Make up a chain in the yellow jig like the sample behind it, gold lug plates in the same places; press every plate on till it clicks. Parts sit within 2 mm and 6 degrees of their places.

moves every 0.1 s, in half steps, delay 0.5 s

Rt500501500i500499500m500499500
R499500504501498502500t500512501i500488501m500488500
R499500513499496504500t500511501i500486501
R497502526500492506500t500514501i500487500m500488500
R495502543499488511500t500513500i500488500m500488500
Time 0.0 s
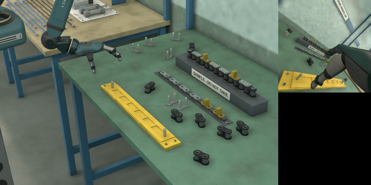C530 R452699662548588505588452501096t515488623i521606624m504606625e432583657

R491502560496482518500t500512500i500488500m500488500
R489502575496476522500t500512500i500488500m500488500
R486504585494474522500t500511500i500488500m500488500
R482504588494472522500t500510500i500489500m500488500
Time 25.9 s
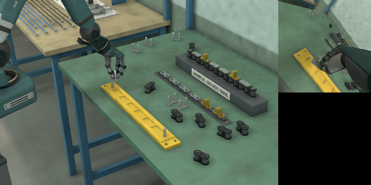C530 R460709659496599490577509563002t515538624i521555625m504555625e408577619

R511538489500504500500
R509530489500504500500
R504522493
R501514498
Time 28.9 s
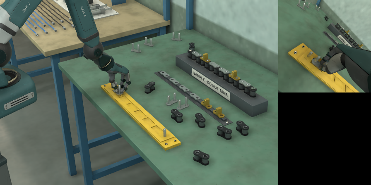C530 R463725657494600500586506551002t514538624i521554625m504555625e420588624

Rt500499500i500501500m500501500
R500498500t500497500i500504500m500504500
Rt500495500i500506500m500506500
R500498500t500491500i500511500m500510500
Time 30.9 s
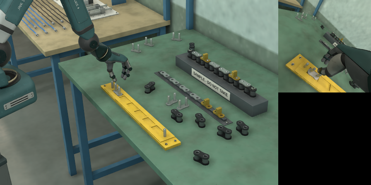C530 R465714667501600508586495552024t515528625i521566625m504567625e413582624

R519504609512504507500
R519504609512504507500
R519504609512504507500
R520504611512506507500
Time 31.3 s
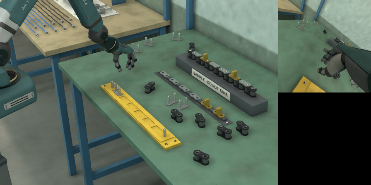C530 R469714686495599515586497550024t515528625i521566625m504567625e414587630

R522504610512506507500
R521504608512506507500
R521504608514506507500
R519504609514506507500
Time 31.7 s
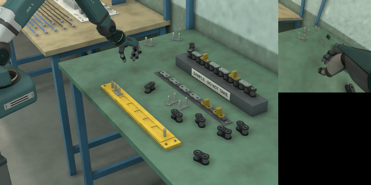C530 R473715709490597523588498548024t515528625i521566625m504567625e416595640

R521504608514506507500
R522506604514506507500
R520508590512506505500
R516510574511504503500
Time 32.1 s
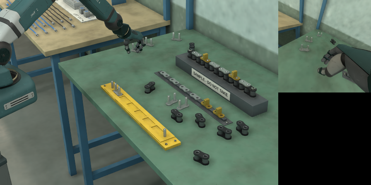C530 R477716732486594530590499544024t515528625i521566625m504567625e418607649

R512510551509504502500
R508510529
R504506514
hold
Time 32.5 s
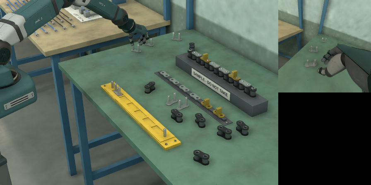C530 R481717755483590539592500540024t515528625i521566625m504567625e419624657

hold
hold
R501508498
R501518498
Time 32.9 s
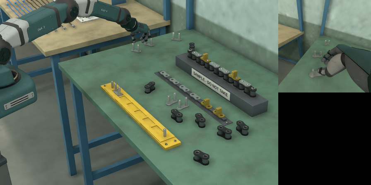C530 R483719764482589543592500538024t515528625i521566625m504567625e419641661

R499532496
R498542494t500506500i500496500m500495500
R498538494
R499526496t500506500i500496500m500495500
R499512498t500505500i500496500m500495500
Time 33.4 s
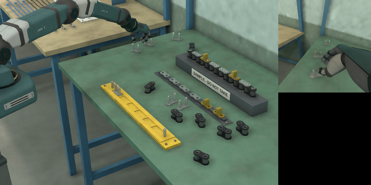C530 R483720764482588543592500538024t515528625i521566625m504567625e419643661

Rt500505500i500496500m500495500
Rt500505500i500495500m500494500
Rt500505500i500495500m500494500
Rt500500499i501500500m500494500
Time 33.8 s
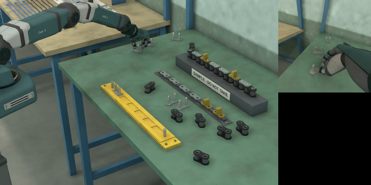C530 R483726763482588543592500538017t515532625i521563625m504563626e419646661

Rt500504499i500498499m500499499
Rt501508497i500496498m500499498
Rt501511497i499495498
R500496500m500498499
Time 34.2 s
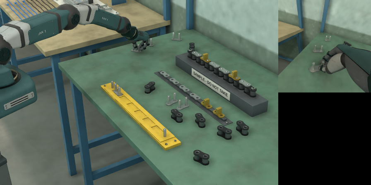C530 R483728763482588543592500538006t515537625i521558626m504556626e419647661

R500490500m500497499
R500478500t501508497
R500468500i500494498m500496498
R500476500
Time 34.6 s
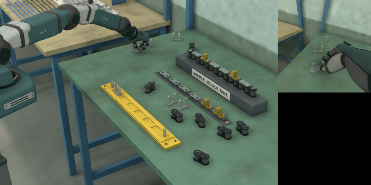C530 R483728763482588543592500538004t515538625i521557625m504555625e419647661

R500488500t501509497i500493498
Rt501511497
hold
R499500498
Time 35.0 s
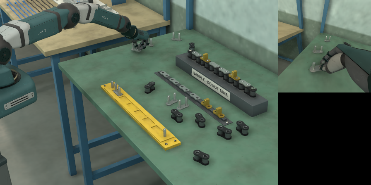C530 R483725763482588543592500538003t515539624i521558625m504556626e419644661

R500498492
R499496480500502500500
R497494457500504500500
R495494435500506500500
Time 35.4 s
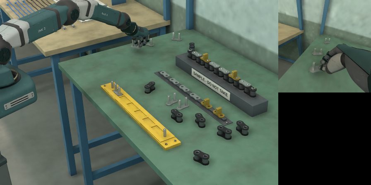C530 R483723763482588543592500538003t515538624i521557625m504555625e419643661

R493496413500508500500
R489498399500508500500
R489500391498508501500
R489500389498510501500
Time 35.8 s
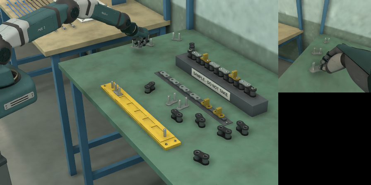C530 R482723761483588544593500537003t515539624i521558625m504556625e420636660

R489500389499510502500
R491500389499512502500
R491502389498512501500
R491502389500512500500
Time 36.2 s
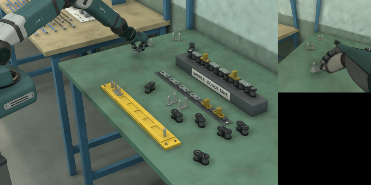C530 R481722745485588545594499533003t515539624i521558625m504556625e420622655

R491500389500512500500
R491500389498514501500
R492502392498514501500
R492504401498514501500
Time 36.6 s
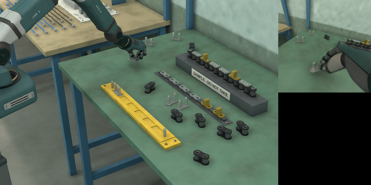C530 R479722719488588546597500525003t515539624i521558625m504556625e421606645

R494508417498512501500
R496514439498510501500t500510496i499492497
R499520465
R500522485
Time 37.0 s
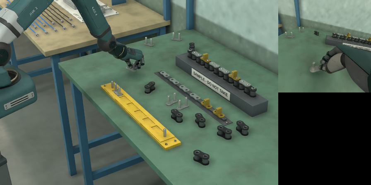C530 R477722699493588547599499517003t515539624i521558625m504556625e422600639

R501516496
R499506498
hold
hold
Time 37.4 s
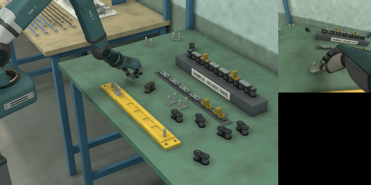C530 R475724681497588547600500508003t515539624i521557625m504556625e424597632

R500504500
R501508502
R501508502
R500506500t501508498i500495499
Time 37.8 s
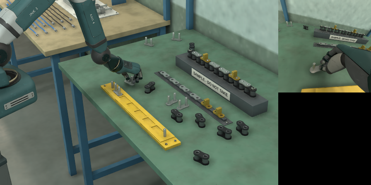C530 R475727680497588547600500508003t514539624i521557625m504556625e425598633

R500502500t500503499i500498499m500499499
R500500500t500499500i500501500m500501500
R500498500t500497500i500504500m500504500
Rt500495500i500505500m500506500
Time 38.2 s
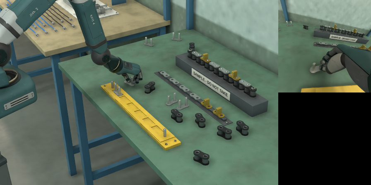C530 R475728680497588547600500508003t514539624i521557625m504556625e426599633

R500498500t501490500i500510500m500510500
Rt501492500i500506500
hold
Rm500501500
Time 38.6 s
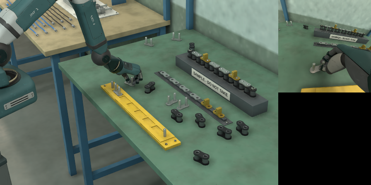C530 R475728680497588547600500508005t514537624i521558625m504556625e426600633

R500498500
R500488500
R500476500t500501500
R500464500496496501500i500499500m500499500
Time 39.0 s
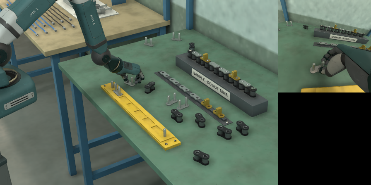C530 R475728680497588547600500508023t515528624i521567625m504566625e426599633

R498462501490492501500
R499472504483482498500
R502488506476476496500
R502498506474472495500
R502498506475470492500
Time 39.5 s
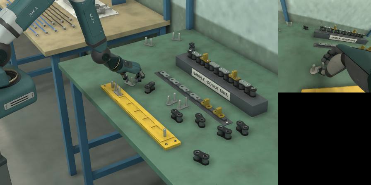C530 R475724680497588547600500508024t515528624i521566625m504566625e424596632

R499498504475468492500
R499500504477468490500
R497500505478468489500
R497500505480468489500
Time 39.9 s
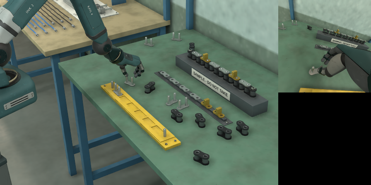C530 R475720680493594533598500521022t515528624i521566625m504565625e421592630

R499500504483472490500
R499500502485476492500
R499500502490484494500
R499500502495490495500
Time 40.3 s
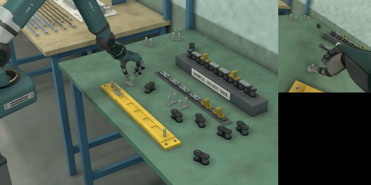C530 R475720680493598517592500540022t515528624i521566625m504565625e420592631

R498500501498494499500
hold
R500500500500500500500
hold
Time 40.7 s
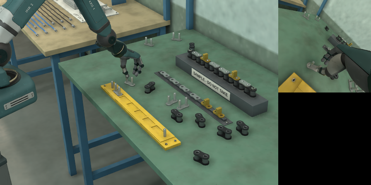C530 R475720680499600502581500559022t515528624i521566625m504565625e420592631

R500502500
R500508500
R502516501
R502530501
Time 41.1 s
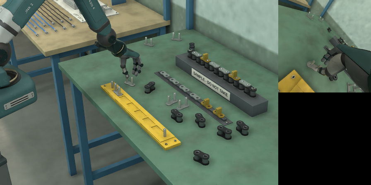C530 R475720680500600500579500562022t515528624i521566625m504565625e420592632

R502540501
R502538501
R502526499t500505500i500495500m500495500
R495512495
R487504491i500495500m500495500
